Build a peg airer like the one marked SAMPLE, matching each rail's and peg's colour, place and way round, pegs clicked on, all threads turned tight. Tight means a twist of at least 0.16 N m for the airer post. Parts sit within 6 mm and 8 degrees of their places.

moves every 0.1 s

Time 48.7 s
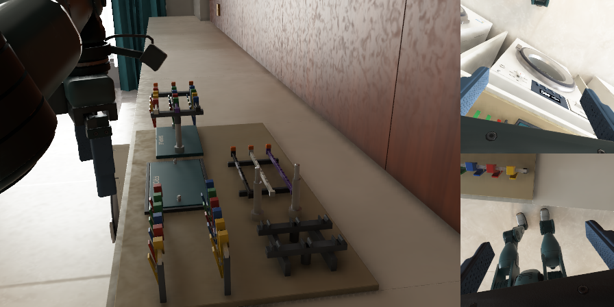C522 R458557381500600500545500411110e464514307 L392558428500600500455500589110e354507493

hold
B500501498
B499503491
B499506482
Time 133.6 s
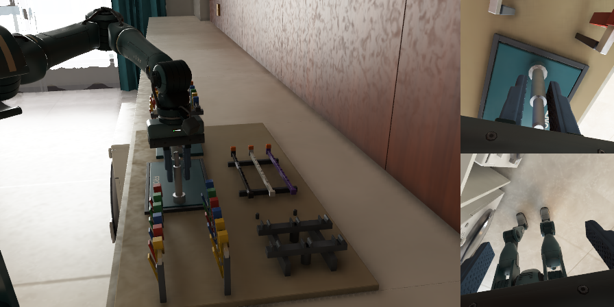C522 R410557333501600500442500419110e348514293 L472601469499600501406500466025e427528526

L500500500500448500500
L500500500500448500500
L500500500500448500500
L500500500500448500500e500503500
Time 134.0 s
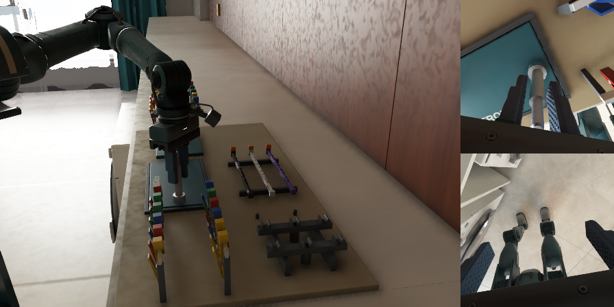C522 R410557333500600500442500419110e348514293 L472601469499600501457501410025e427528526

L500500500500448500500
L500500500500448500500
L500500500500448500500
L500500500500448500500
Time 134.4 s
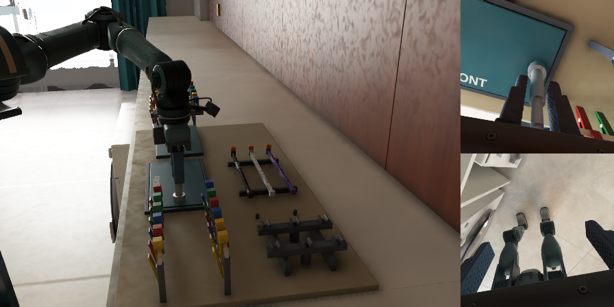C522 R410557333501600500442500419110e348514293 L472601469500600501532501405025e427528526

L500500500500448500500
L500500500500448500500
L500500500500455501500e501504500
L500500500500465501500
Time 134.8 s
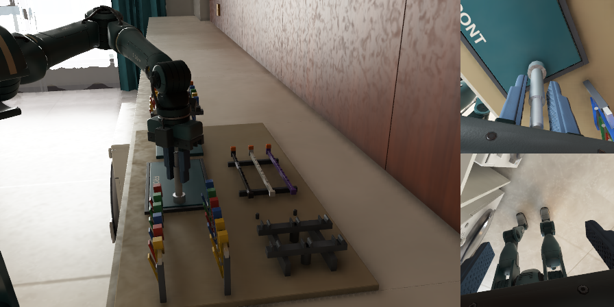C522 R410557333501600500442500419110e348514293 L471601469499600501587501452025e427528526

L501500500500478500500
L500500500
hold
L500500500500500500475
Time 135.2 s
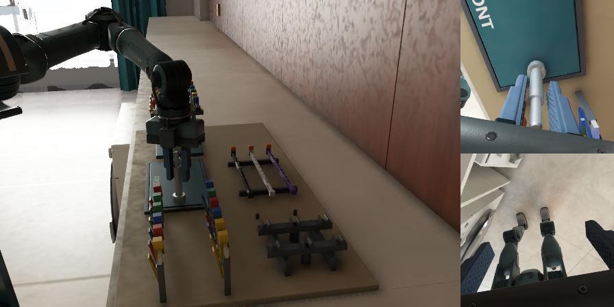C522 R410557333500600500442500419110e348514293 L472601469499600501595501470025e427529526

L500500500
hold
hold
hold
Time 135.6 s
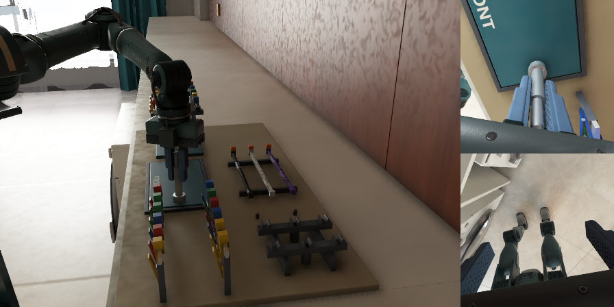C522 R410557333501600500442500419110e348514293 L471601469499600501595501470015e427529526

L501500500500509500500
L501500500500522500500
L501500500500536500500
L501500500500548500500
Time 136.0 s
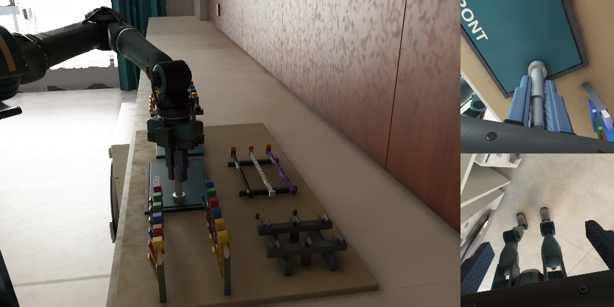C522 R410557333501600500442500419110e348514293 L471601469499600501582501443015e427528526

L501500499500554500500
L501500499500555500500
L501500500500556500500
L501500500500556500500e499503501
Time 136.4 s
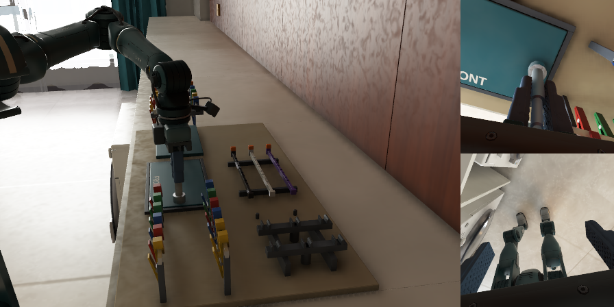C522 R410557333501600500442500419110e348514293 L471601469499600501515502401015e428528526

L501500500500555500500
L501500500499555500500
L501500500499556500500
L501500500500556500500
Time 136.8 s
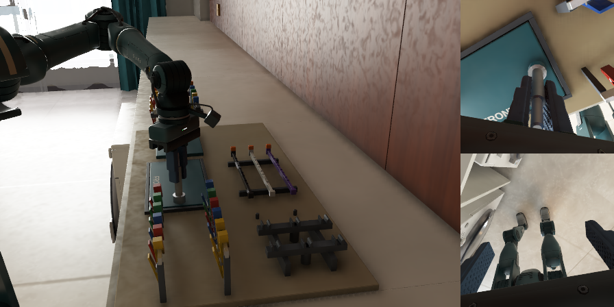C522 R410557333501600500442500419110e348514293 L471601469499600502437501422015e427528526

L501500500500555500500
L501500500499555500500
L501500500499555500500e499502501
L501500500500556500500
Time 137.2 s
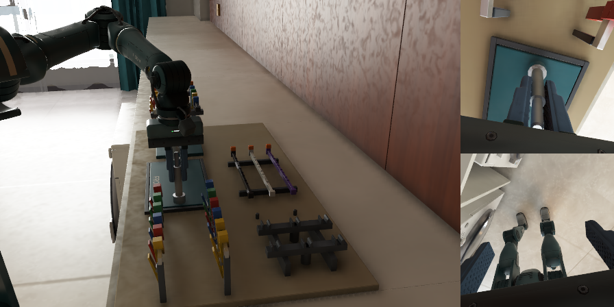C522 R410557333501600500442500419110e348514293 L471601469499600502400500493015e427528526

L501500500500555500500
L501500500499556500500
L501500500500551500500
L501500500500544500500
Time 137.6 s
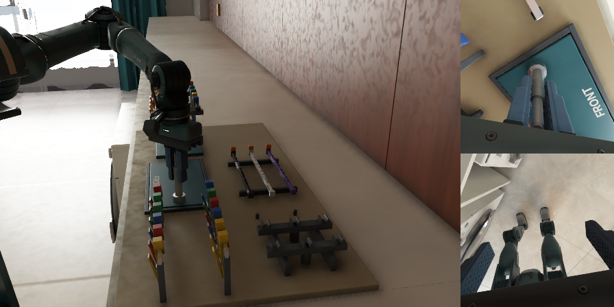C522 R410557333501600500442500419110e348514293 L471601469500600502426499567015e427528526

L501500500500535501500
L501500500500527500500
L501500500500522500500
L501500500500520500500e500503500
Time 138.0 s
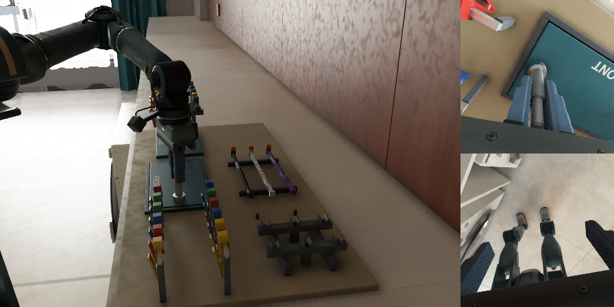C522 R410557333501600500442500419110e348514293 L471601469500600501458499591015e427528526

L501500500500520500500
L501500500500520500500
L501500500500520500500
L501499500500521500500
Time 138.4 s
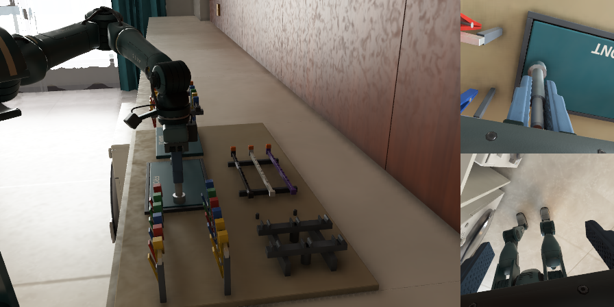C522 R410557333501600500442500419110e348515293 L472601469500600501489499599015e427528526

L501499500500518500500
L500499500500512500500
L500499499500508500500
L500499500500507500500
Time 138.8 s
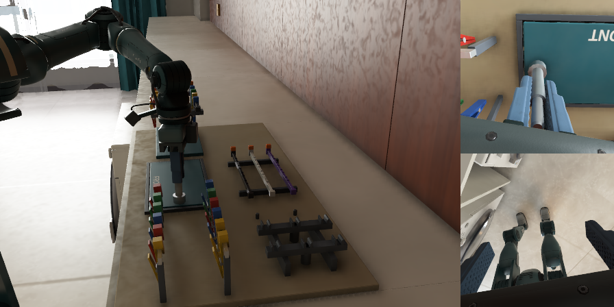C522 R410557333500600500442500419110e348515293 L472601469500600501508499600015e427528526

L500499500500507500500
L500500500500507500500
L500500500500506500500
hold
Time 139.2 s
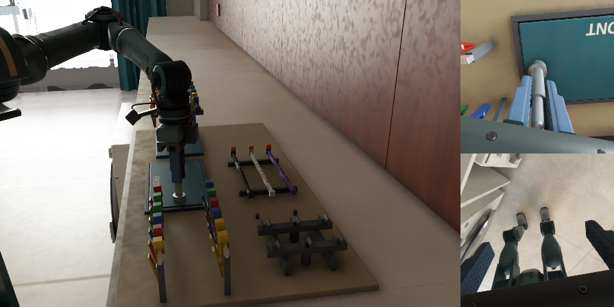C522 R410557333501600500442500419110e348515293 L472601469500600501517499598015e427528526

hold
L499500500500501500521
hold
hold
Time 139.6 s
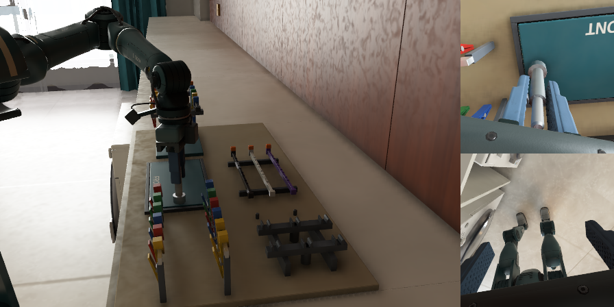C522 R410557333500600500442500419110e348515293 L472601469500600501518499598026e427528526

hold
hold
hold
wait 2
L500487500
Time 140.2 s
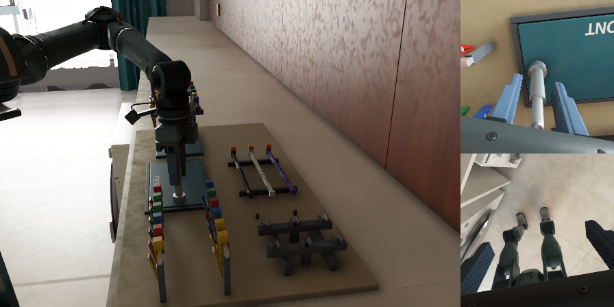C522 R410557333500600500442500419110e348515293 L471601469499600501519499598036e427528526

L501473499
L501461499
L504456497500497501500e502507501
L511465493500484501500
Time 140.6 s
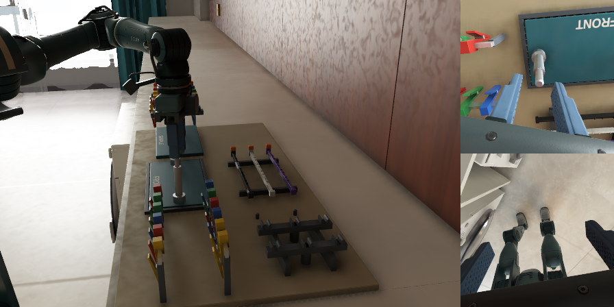C522 R410557333501600500442500419110e348514293 L473586468500600501517499599036e426529526

L518479488499470501500
L522493485499460501500
L524501484500456500500
L525505484500455500500
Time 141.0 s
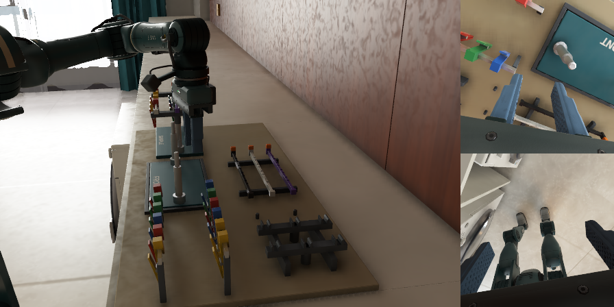C522 R410557333500600500442500419110e348514293 L483581461499600500456499590036e436534521

L525505484500455500500
L524505484500455500500
L524506485499454500500
L525506485499454500500
